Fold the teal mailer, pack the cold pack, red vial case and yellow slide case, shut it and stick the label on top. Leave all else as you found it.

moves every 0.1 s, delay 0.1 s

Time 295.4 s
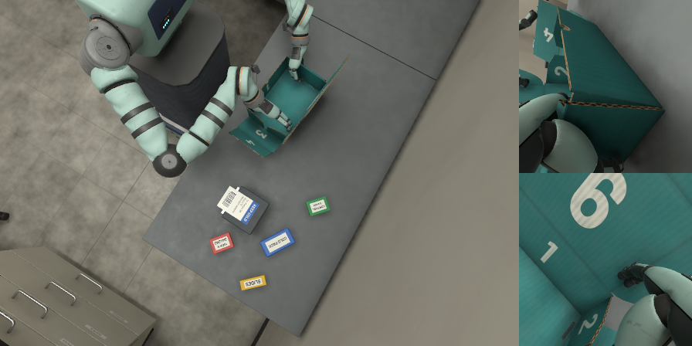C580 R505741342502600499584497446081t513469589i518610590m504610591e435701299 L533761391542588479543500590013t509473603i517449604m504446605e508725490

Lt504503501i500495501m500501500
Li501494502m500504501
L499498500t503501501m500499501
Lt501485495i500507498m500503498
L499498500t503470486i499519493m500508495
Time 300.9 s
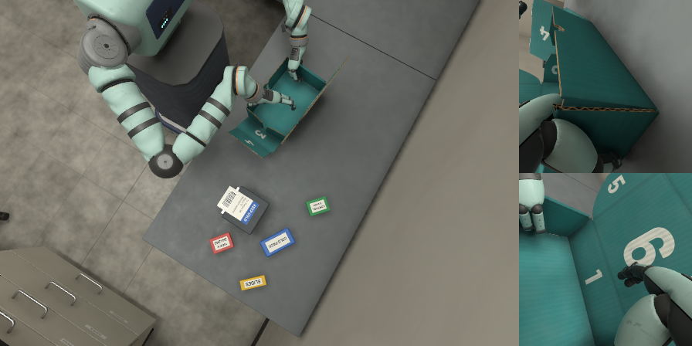C580 R506739352501600491600499504081t513469589i518610590m504611590e435698298 L533763391544588480543499590005t510469603i517452603m504449604e507726489

R514498506498482500500
R515498507498482500500
R516499508498481499500
R517499508498481499500
R518500509498482499500
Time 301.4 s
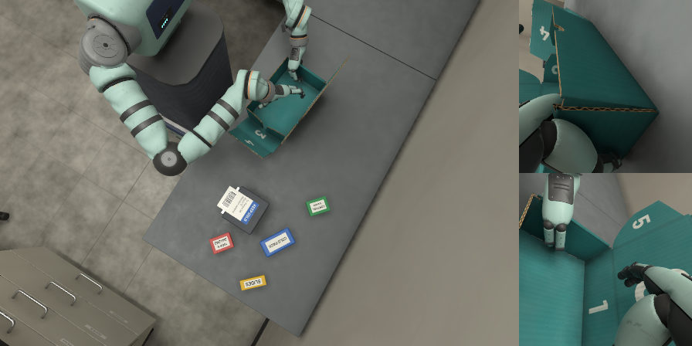C580 R514739356506599488592499538081t513469589i518610590m504611590e439696299 L533763391544588480543499590005t510469603i517452603m504449604e507726489

R520502511498482499500
R522503513497482499500
R523504515498482498500
R525505515498482498500
R524506515498482498500
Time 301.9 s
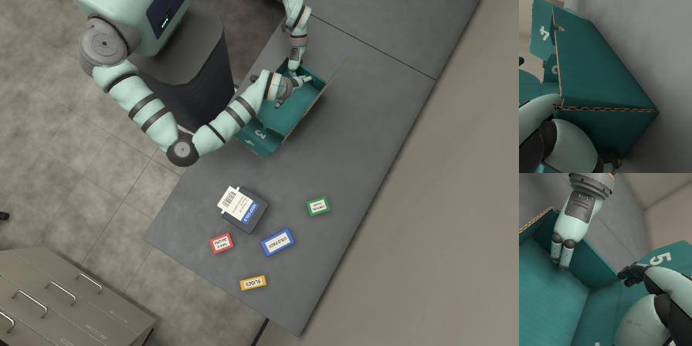C580 R527741363512598487574500567081t513469589i518610590m504611590e448696307 L533763391544588480543499590005t510468603i517452603m504449604e507726489

R520510513498485498500
R516513510499489498500
R509509505499494499500
R503503501
hold
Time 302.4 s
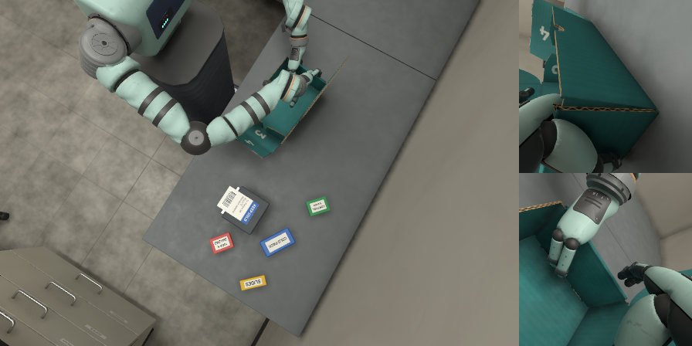C580 R534746367517598487561500579081t513469589i518610590m504611590e454699313 L533763391544588480543499590005t510468603i517452603m504449604e507726489

hold
hold
R501502500
R501504500
R500505500
R500505500
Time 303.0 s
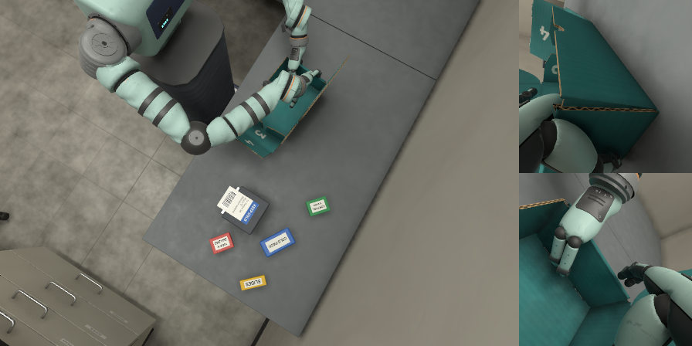C580 R533748367517598487561500579081t513469589i518610590m504611590e453700314 L533763391544588480543499590005t510468603i517452603m504449604e507726489

R501505500
R501505500
R500505500
R500506500
R501507500m500499501
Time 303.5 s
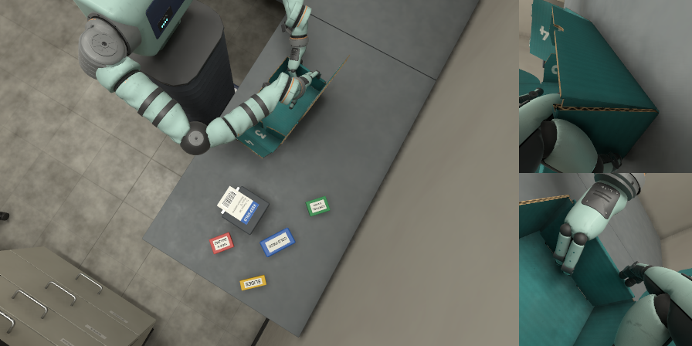C580 R533749367518598488561499579081t513469589i517612588m503612589e453701314 L533763391544588480543499590005t510468603i517452603m504449604e507726489

Ri501498502
R501506500i501497503m501498502
Rm501497503
Ri502496504
Ri502495504m502496503
R501506500i503495504m502496503
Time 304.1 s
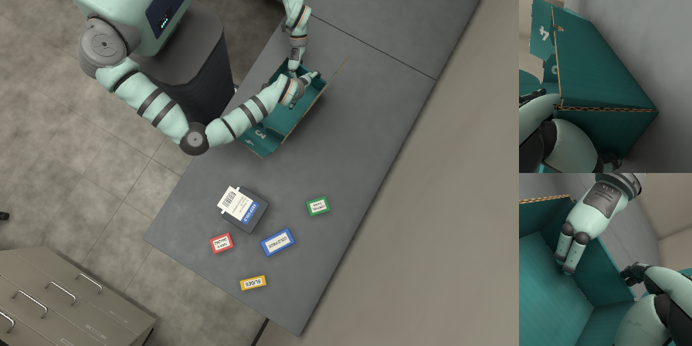C580 R533750367519598489561497579081t513469589i517612588m503613590e452702314 L533763391544588480543499590005t510468603i517452603m504449604e507726489

R501508499i503494504m502495503
R500509499i503494505
R500511498m502494504
R500512498i503493505m503494504
R500513498i504492506m503493505
R500513498i504491507m503491506
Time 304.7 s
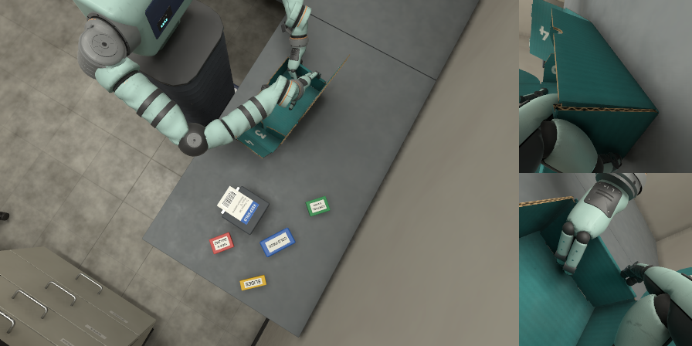C580 R533751367520598491561495579081t513469589i517613587m502614588e451703313 L533763391544588480543499590005t510468603i517452603m504449604e507726489

R500514498i504490508m503490506 Lt505488496
R500515498i504488509m503489507
R500516498i505487510m503488507
Ri505486510m503487507
R500515498i505485511m503486508
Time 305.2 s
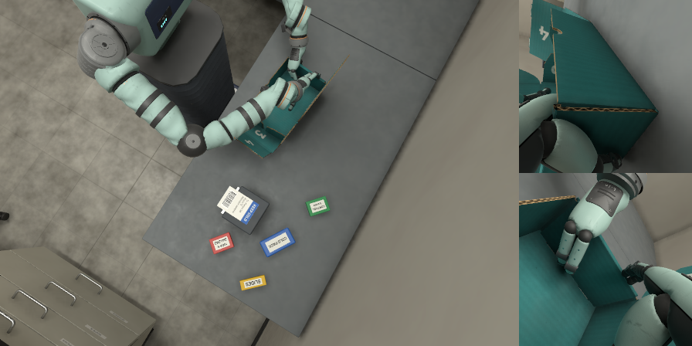C580 R533752367521597493561493579081t513469589i516614586m503615588e450704313 L533763391544588480543499590005t510469603i517452603m504449604e507726489

Ri505484511m503485508
Ri505483512m504484508
R500514498t500501502i504485511m503487507 Lt504489496i500504499m500503499
R501501499t500507506i502486511m501493504 L500511501t502495499i500502500m500501500
R501485499t500511509i502483513m501495503 L499507501498500499500t500501500i500499500m500499500
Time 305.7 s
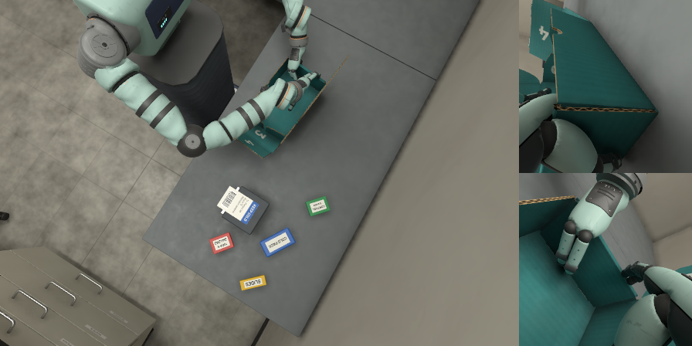C580 R533751367521597493561493579081t513469590i516613587m503615589e451704313 L533763391544588480543499590006t509469603i517452603m504449604e507726489

R494473494495500505500t500510508i501494505 L499502501499500499500m500499500
R483467488498500503500t500507505i500503497 L498498500499500499500t500502500i500498500m500498500
R472470480500501502500t500504502i500508493m500501499 L497497500t500502500i500498500m500498500
R465478474501501502500t500503501 L497497500t501505500i500495500m500495500
R462482471502501502500t500504502 Lt502514501i500488501m500490500
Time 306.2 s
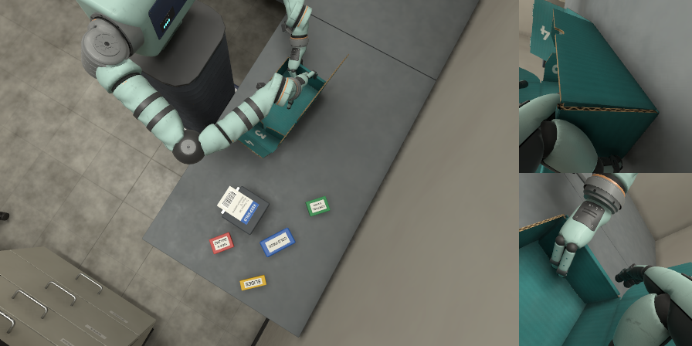C580 R525738360516598490562498578081t513481599i518608591m504610591e443694302 L533762391543588480543499590012t509472603i517449604m504446605e507726490

R462483471503501502500t500505503 L498497500t504516501i500488502
R463484470503501502500 L494489502500501500500t504516501m500493501
R463485469504500502500 L490478505501501501500
R464486468505500502500t500502501 L491469506503503506500t501501500i501499500
R465487466505500502500t500507503i500499501m500499501 L495463504506506512500t500496500
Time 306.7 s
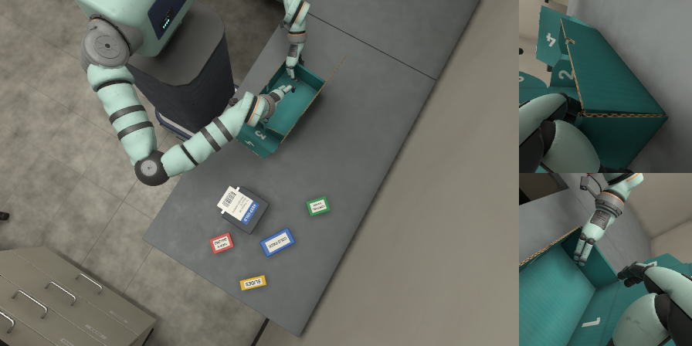C580 R505729344514599495563495577081t512486602i518609590m504611591e421687289 L530755392542589480544499590041t513490604i517437606m504436605e511721492

R466488465505500501500t500519505i499493504m500495502 L498464497508505515500
R466489464505500500500t500502501i500497503m500496503 L499470489508503516500t499497500i500499500
R466490463506500501500i500493506m500492507 L498480477508498516500
R467490465506499501500i500492507m500490508 L497491465508493515500
R477492477i500489508m500489508 L497502460507491513500e509501451
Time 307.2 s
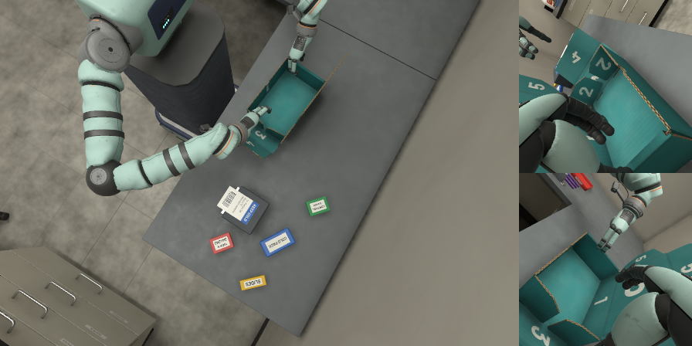C580 R487723325513599505564488576081t512492604i518604595m504605596e396680284 L528741386515599492547500588037t513486604i518436605m504436605e524708477

R490496491501500500500i500488508m500488508 L498512461506490512500e502507454
R498499499t500509502i500493503m500498500 L501527471503492509500
Rt501527504i499486504m500493501 L504541484499495504500
Rt500498500i500496502m500496502 L503545494498497500500
Rt500502500i500493502m500497502 L501541499
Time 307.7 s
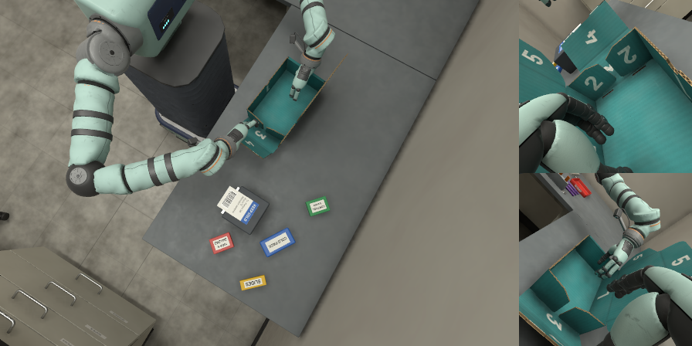C580 R483722320513599507563486576073t513504606i517585605m504593602e393679284 L528755370499600500535500594037t513486604i518436605m504436605e521716461

Rt500485497i501505499m500498503 L500531501499499499500
L499521502
Rt500492498 L500514503
L500514503
Ri500503499
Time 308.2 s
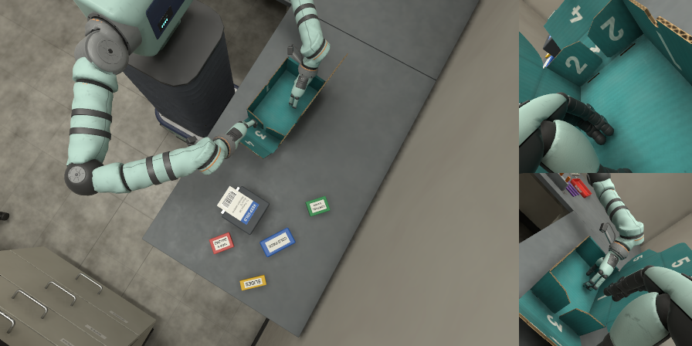C580 R482722321513599507563486576081t513491604i518586605m504590606e393680284 L528764369500600499533501594038t512487604i517436605m503437605e518720460

Lt501498501
Lm500498500
L500514503t501497501
Lt501497501
Lm500499501
Lm500499501
Li501500501
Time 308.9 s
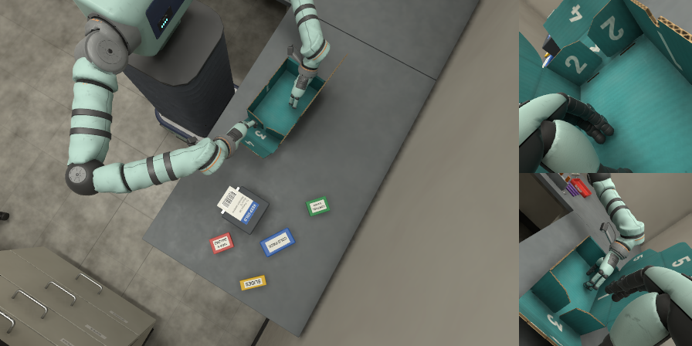C580 R483722321513599507563486576081t512490603i518589604m504589606e394680284 L528764369500600500533500594038t512487605i518436605m504436605e519719460

Lt501496501
hold
Lt501496501
L500515503
hold
R497504495501500499500t500504501i500496501m500496500 Lt501496500i500499500
R485516481505499497500t500509501i500490501m500490500 Lt501495500
R478528473508499494500t500511501i500488501m500489500 Lm499500500
R482538479511499492500t500513500m500489499
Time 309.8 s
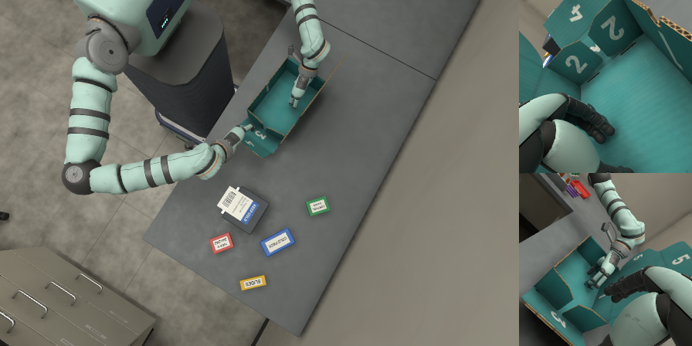C580 R478727316517598512562480576074t513496604i518581606m504583606e385683286 L528764369500600500533500594038t513486605i518436606m504435605e519719460

R493544491513500491500t500511500i500492499m500489500e487537508 Lt501495499i500499499
R505548505513500489500t500503500i500501500m500499500e497551512
R510542512511500490500t501515500i500490500m500494500e501555516
R506522509t500504500i500497500m500497500e501533511 Lm500500501
R503506504i500498500m500495500e501509504 Li500500501
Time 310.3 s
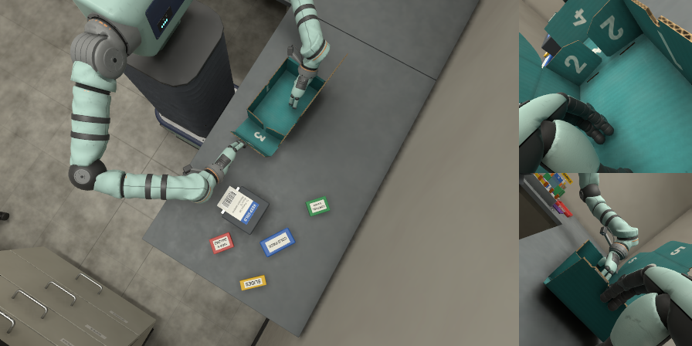C580 R477749315534588534556453568049t513511605i518571606m504573605e382706292 L528764369500600500533500594039t512487604i518436605m503436605e519719460

Rt500501499i500499499m500499500 Lt501490499i500504500m500502500
R505497505500500500500t501515497i500490498m500495499 Lt501484497i500509499m500505499
R513490515502500498500t502527494i499482497m500492499 Lt501482497
R519484524502500497500t500496500i500501500m500499500 Lt501483498
R521483527503500497500t499487502m500503501 Lt501485498i500507499
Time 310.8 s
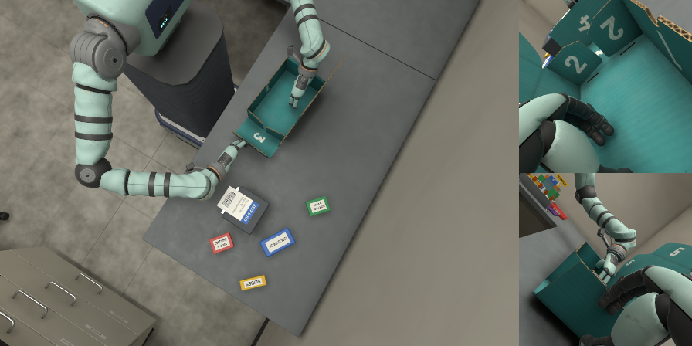C580 R480747320536586535555450567021t514528602i517558604m503564604e385707292 L528764369500600500533500594034t512486604i518439604m503440604e518719460

R522483527503500497500 Lt501490499i500502500m500499501
R522486527504500497500m500503501 Lt501494500i500498501m500498501
R522489527504500496500m500502501e518507501 Lt501496500i500497501
R522495527504500496500m500501500 Lt501497501i500495501m500497501
R522501527504500497500m500499500 Lt501497501
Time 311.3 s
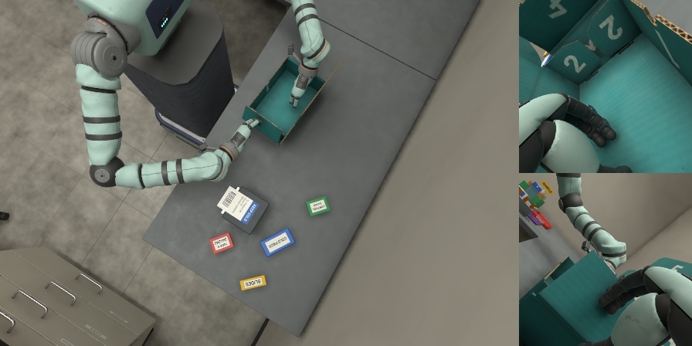C580 R492739335542581541551442563045t513511605i518568605m503569606e394711293 L528764370500600500533500594030t512485603i518444604m503440604e519719460

R521509526 Lt500498501i500494501
R518515521498501501500i500501501 Lm500497501
R512518513493501504500 Lt500498500i500495501
R507519507490501507500
R505518504488500509500 Lt500499501m500497501
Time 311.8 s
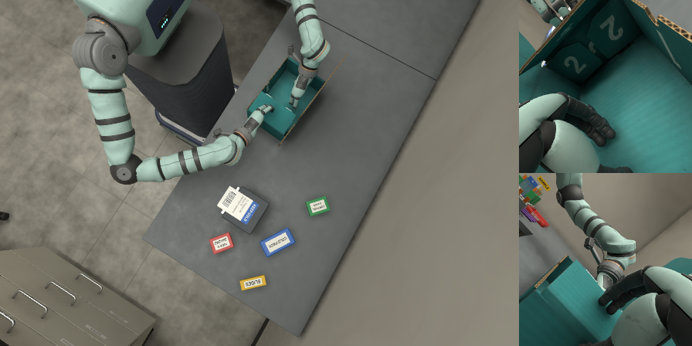C580 R501747346539585535554448566047t512509605i518569606m503568605e404713294 L528764369500600500533500594032t513486604i518442604m503440604e519719460

R504514503489500509500e519477491
R502508501493500505500t501503500i500498500m500499500e511485494
R501503500t501508499i500495499m500497499e503495498
hold
hold
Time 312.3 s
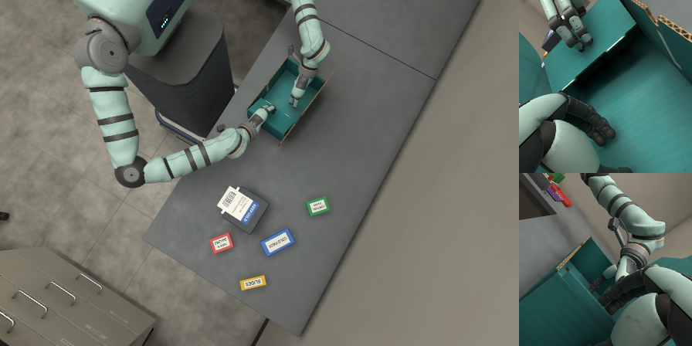C580 R501751346532591526557459571046t512509604i518567606m503567605e409707292 L528764369500600500533500594033t513486604i518441604m503439604e519719460

Rt501507500
hold
R501501500t501507500
R501503500498500502500
R502506500496501503500
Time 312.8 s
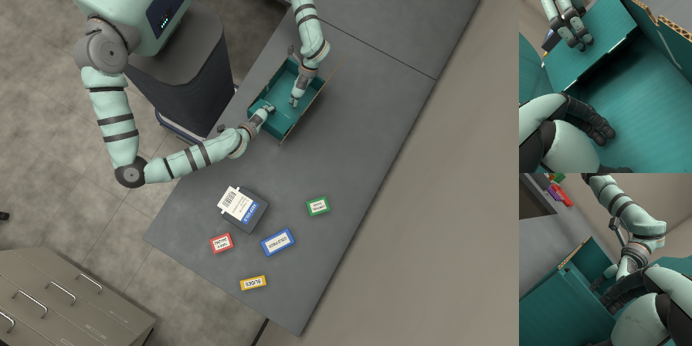C580 R501752346531592525558461572043t512511604i518566605m503566605e410706292 L528764369500600500533500594034t512486604i518441604m503439604e519719460

R502511501494501504500
R502513501492500505500
R502513501491500505500
R501512501491501505500t501506500m500499500
R500509500490501504500t501509499i500495500m500497500
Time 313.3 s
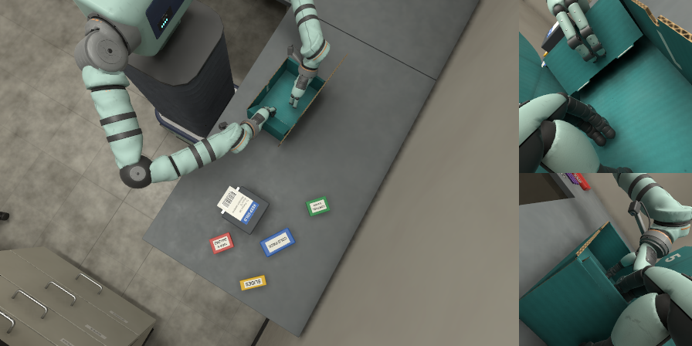C580 R501758346524597511561477576040t512512604i518565605m503566605e415702291 L528764369500600500533500594034t512486604i518441604m503439604e519719460

R500506500490501502500t501509499i500494500m500496500
R500503500490501501500t501510499i500494500m500496500
R500502499490501500500t501511499i500494499m500496500
R499501499491501499500t501512498i500494499m500495500
R499501499492501499500t501513498i500492499
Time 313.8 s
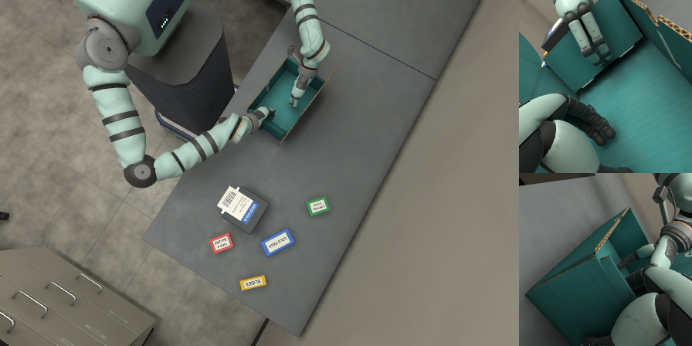C580 R500760345523597492562491578029t513519604i518560605m503560605e418701291 L528764369500600500533500594034t512486604i518441604m503439604e519719460

R500500498494501498500t501513497i500491498m500494499
R499498498495500497500t501513497i499490498m500494498
R499498497495500497500t501514496i499489497m500493498
R500497497496500498500t500514496i499488497m500493498
R500497498497500499500t500514496i500487497m500492498
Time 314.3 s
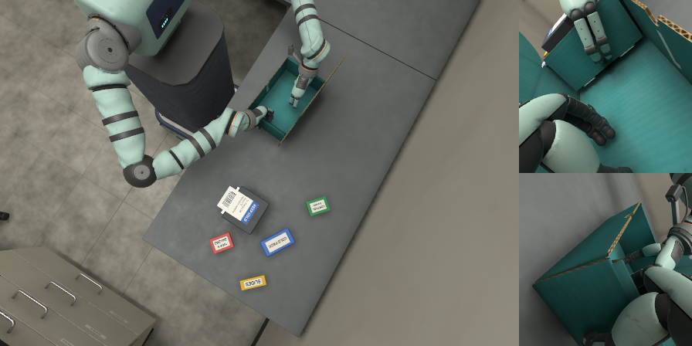C580 R499760344528595483562496578022t513524603i518558605m503558605e416703292 L528764369500600500533500594034t513485604i518440604m503438604e519719460

Rt500515496i500486497
Rt500516495i499486496m500492497
Rt500518494i499485495m501491497
R500497499t500519494i499484495m501491497
R500496499t500520493i499484495m501490497
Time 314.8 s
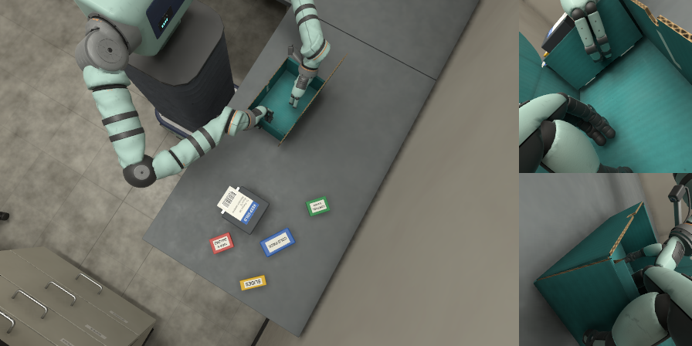C580 R499759344528594481563497578018t513525604i518556605m504555605e416703292 L528764369500600500533500594034t513485604i518440604m503438604e519719460

R501496499500500499500t501521492i499483494
R501495499t501522491i499483494m500489496
Rt501524491i499483494
R500495500t501525490i499482494m500489496
R500494500t501526489i498482493m500489496
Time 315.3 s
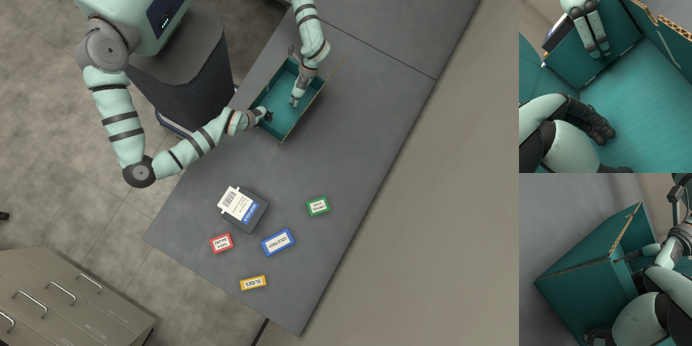C580 R499759344529594481563496578015t514526604i518553605m504553605e416703291 L528764369500600500533500594034t513486604i518441604m503438604e519719460

Rt501527488i498481492m500488495
Rt501528487i498480491m500487494
Rt502530486i500480491m500487494
hold
Rt503532484i503481492m500488494
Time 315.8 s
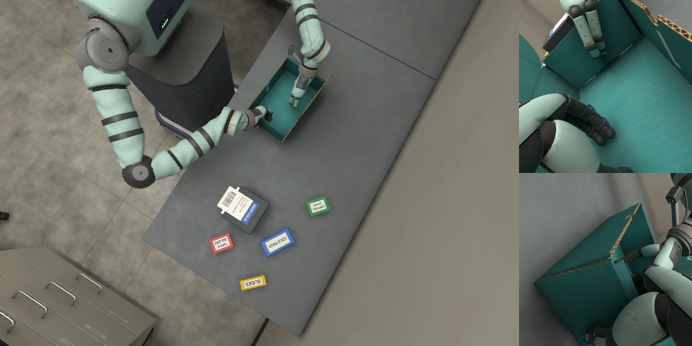C580 R499759344529594481562496578011t513527604i514550604m504551605e416702291 L528764369500600500533500594034t513486604i518441604m503439604e519719460

hold
R500498501499501499500t502532484
R500503502496500497500t500528487i495487495m501491496
R499507502493500496500t498524489i494492497m501494497
R499510502492500495500t498522491i495494498m500496498
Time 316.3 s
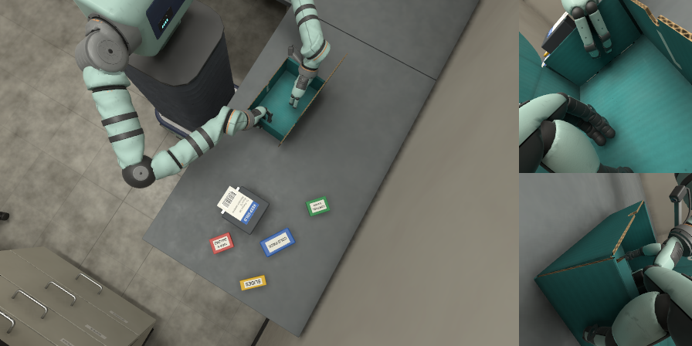C580 R499760343533591476563498578006t513528604i519547604m504548603e415705292 L528764369500600500533500594034t513486604i518440604m503438605e519719460

R501513501494500496500t499519492i498494497 L500505503
R502514500497500498500t501518493i499495498 L500484502
R502514500t503516494 L499462497498502500500
R500514500t505515495i500494498m500498500 L493450488498505498500t501501500i500498500m500499500
R499516500i500495498 L486453478497509495500
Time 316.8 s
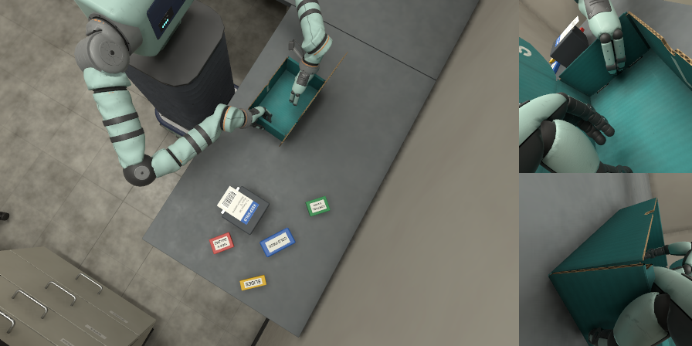C580 R499762343536589471563500578005t509529603i517545603m503546603e413709294 L527750367502600499537501593035t512485605i518437605m503437605e523713459

R500516500499499500500i500496498 L481463469497512493500
R500514499t506516495 L478473461497513493500
L476486456497513494500
Rt506516495i500497499 L477499459497511495500
L483510471497507497500
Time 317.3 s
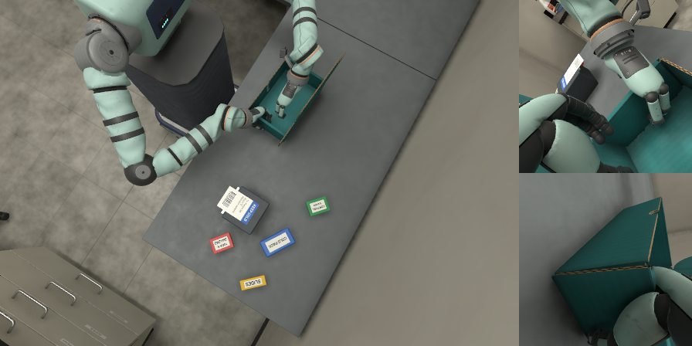C580 R499763343535589471563501578005t509528603i517545603m503546603e414709294 L515739346512599492557500582037t513486605i518436605m503436605e522707439

L490514483498504498500
L496509493
hold
hold
hold
hold
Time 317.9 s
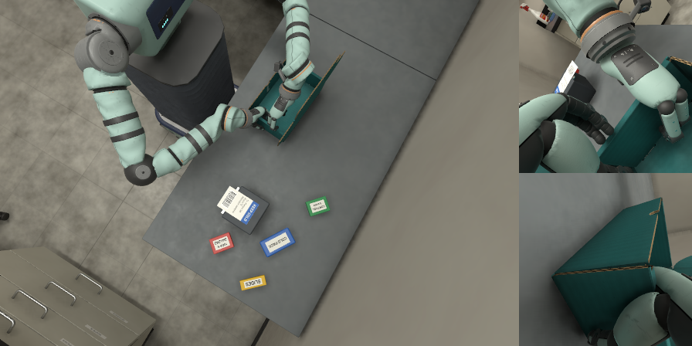C580 R499763343535589471563501578005t509528603i518545603m503546603e414709294 L512743342514598490560500580037t513486605i518436605m503436605e519709435

L502500501
L503500501
hold
hold
R500509499t505514496 L513497520502494503500
R501505498t502506499i500499500m501500500 L525496540503488506500e511503537
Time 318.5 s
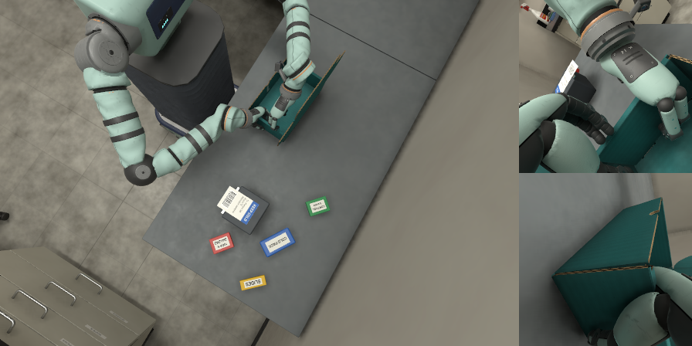C580 R499763343535589471563500578005t509528603i518545603m503547603e414709294 L516742347512599492555500584037t513486605i518436605m503436605e521709438

R503502499499499499500t500499500i500499500m500500499 L527504547503486507500e509507543
R503500499499498499500t499498500i500501500m500501500 L526514546504486507500e504509543
R500499499t500498500i500502500m499502500 L523524542503486507500
Rt500498500i500503500 L518531535502488507500
R498499500500500499500t500497500i500504500m500504500 L510535522502492504500
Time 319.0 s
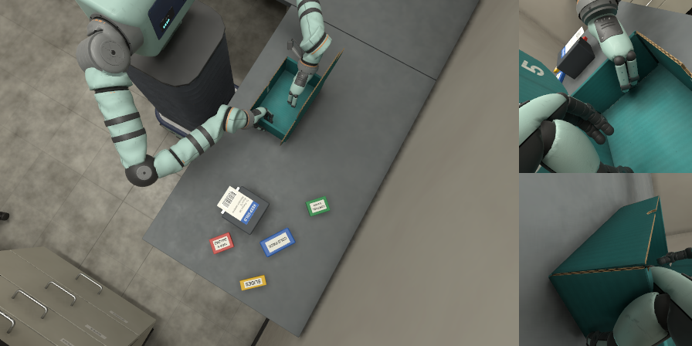C580 R500762343536589471561501579011t509525604i518548603m503549603e414708293 L528755369500600498532502595037t513486605i518436605m503436605e522715461

R497497501t502491500i500512501m500512501 L504536510
R494487504t503486501i500518502m500517502 L500530503500499500500
R491475507502500501500m500515502 L499522501
R491464507506501507500i500510501m500509501 L499512501
R494460503509502511500t501497500m501504500
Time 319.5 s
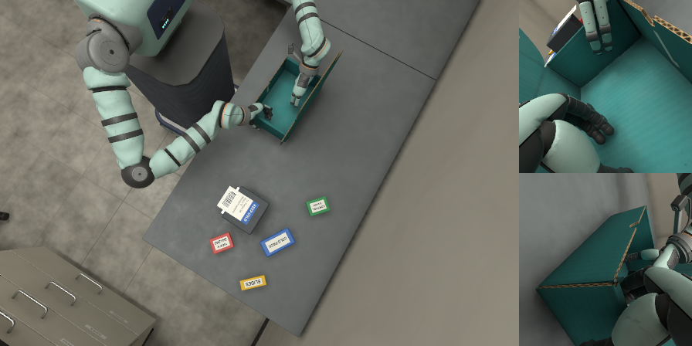C580 R497752345533591474562500578042t511512605i518566605m503566605e415701291 L529764370500600499531501595038t512486604i518436605m503436605e518720462

R498465492513502510500 L501512501t501499500
R499473482516502506500i500501500
R499483473518502500500m500501500 Lt501498501
R499491467518502496500
R499494465518502494500 Lt501497501
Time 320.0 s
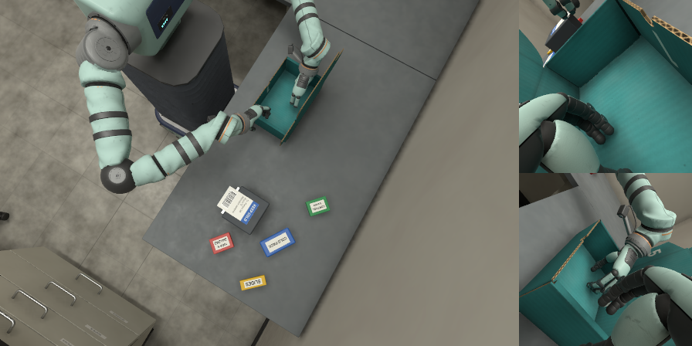C580 R495740335527596501565481574045t512511605i518568606m504568605e406688286 L529764370500600500531500595038t512487604i518436605m503436605e518720461

R500494464518502494500 Li500500501m500499501
R500495465518502494500 L500512502
R500496466517501493500 Lt501496501i499500501
R504497465517501493500
R511498465516500493500e505538513
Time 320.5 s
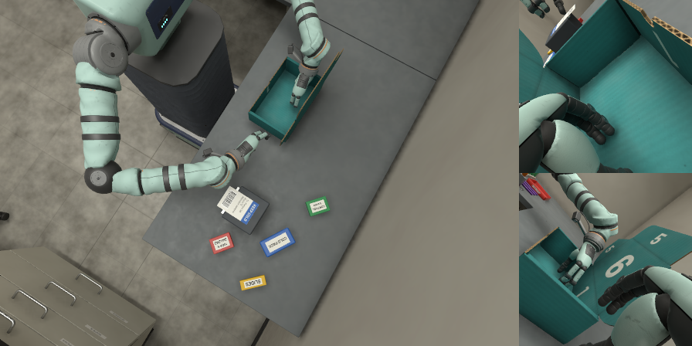C580 R495737317539587531563450560045t512511605i518568606m504568605e395700288 L529764370500600499531501595038t512487605i518436606m503436605e518720461

R526501469512498494500e527541517
R538504480507498495500e544535519 Lt502496500
R535504506503499498500e535527518 Lt502495500
R522501528500501500500e514518513 Li500499500
R499499534498506501500
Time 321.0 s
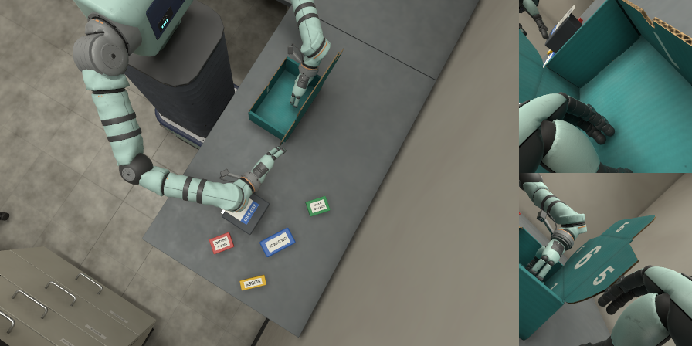C580 R510738313544579543557438554045t512511605i518567606m504568605e409716297 L529764370500600499531501595038t512487605i518436606m504436605e519720461

R481499534498511502500i500501500 Lt502494500
R481500536499512501500
R491499539500512500500
R503499537500512500500i501503500
R511499532500510500500 Lt502493500i499499500
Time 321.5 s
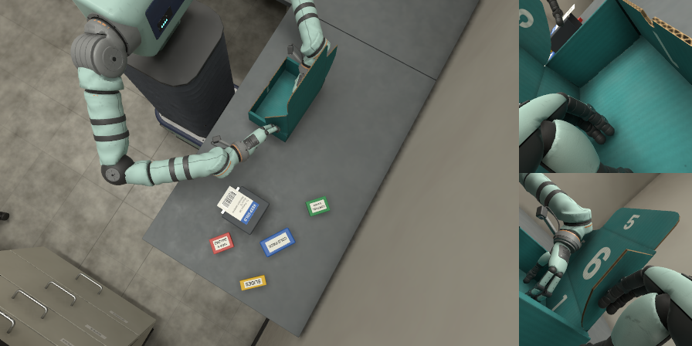C580 R504738331551581530570441541044t512511605i517566605m504568605e396714294 L529764370500600500531500595038t512487605i518436605m503436605e518720461

R518499528501509500500i502504500e516505503
R528498523500512499500e521539525
R535499514500514500500i501500500e524548536 Li500499500
R531500500500510500500i499499500e522526523 Lt502493500
R517500496499505501500i499499500m500503501e513506507
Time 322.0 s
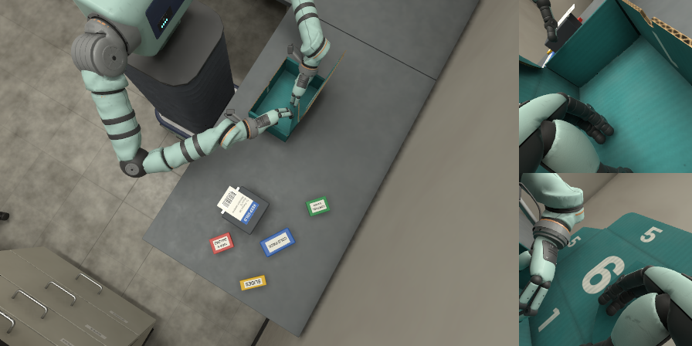C580 R517737340557580520575440526044t512511605i518569605m504566605e406726303 L529764370500600500531500595038t512486605i517435605m503435605e518720461

R494498505498501504500e498503502 Lt502493500
R477496515498499507500m500504501
R471496519497499510500m500503500
R473496519496499512500 L499512501499500501500
R478496516496499514500 Lt502493499
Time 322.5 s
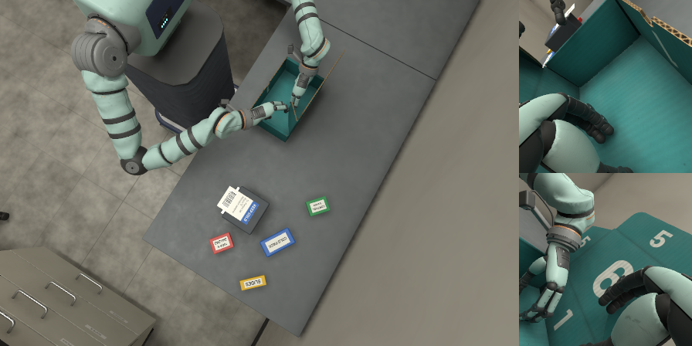C580 R506736347546587516583452528046t512511605i518568605m504570606e403726304 L529764370500600500531500595038t512486605i517435605m504435605e519720461

R483496512496500513500m500500499 Li500501499m500501500
R491498506497500507500m500498500
R498499501m500498500 Li500501500
Lt502492500
Lm500502501
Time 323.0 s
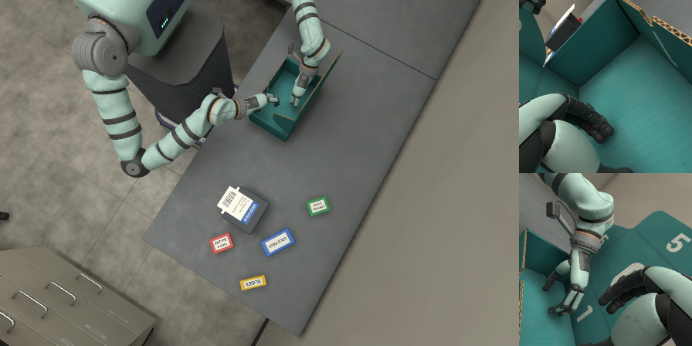C580 R501735350536593512588462530045t512511605i518568605m504568605e405724302 L529764370500600500531500595038t513486604i517436605m504435605e518720461

hold
hold
R501499500t501499500i500501500m500501500 L500489501t502493500i500497501m500500501
Rt501493500i500506500m500507500 L500466503498500501500t502496500i501494500m500497501
R500497501t500491500i500509500m500509500 L501450512493501502500t500505500i500496500m500496500
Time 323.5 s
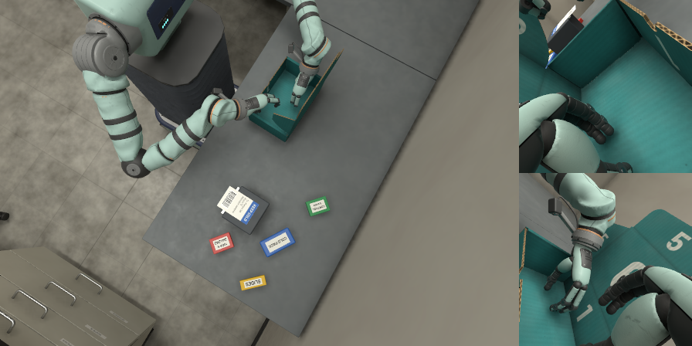C580 R502735350535593512588463530048t513509605i518570605m504570605e405724301 L529757370499600499531501595034t514481604i518434606m504435606e521717463

R499497503500500501500t500492500 L500450525489502504500t499508500
R505501509498499507500 L505457535485502505500
R514507515495499513500 L513467540483502506500t499504500
R519509517494498516500 L526480540483502507500
R520510517494498516500 L537491539484502507500e488508522
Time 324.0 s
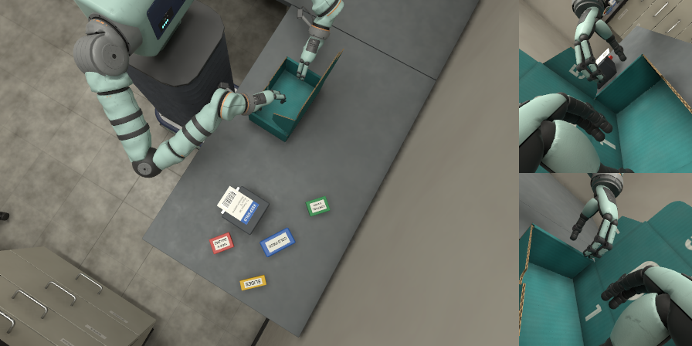C580 R507739355516598506592483534063t513501605i518577605m504577605e419720302 L537737389489595470532532589044t513489604i518432605m504432606e519714484

R519514517494499515500 L542496537485502506500e491508511
R517519518495499514500 L543498535486502505500
R514529516497499508500 L544500531486502505500
R510538513499499502500 L546500522487502505500
R505539508 L543502500490502503500t500501500e517494451
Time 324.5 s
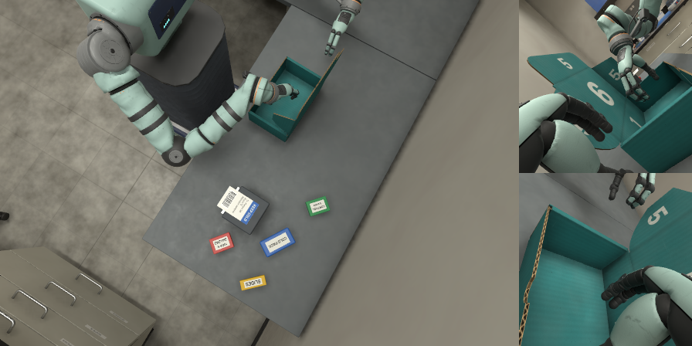C580 R515752363499600500593501536063t513501605i518577605m504577605e435720311 L560737404478583449531556577044t513489604i517432605m504432606e519715483

R501535503 L536503478493502502500e519488431
R499528500 L509502466496502501500e509495451
R499521500 L482500466500500500500e494512486
R498511501 L469498487502495499500e481527521
L463498508501490499500e472532543
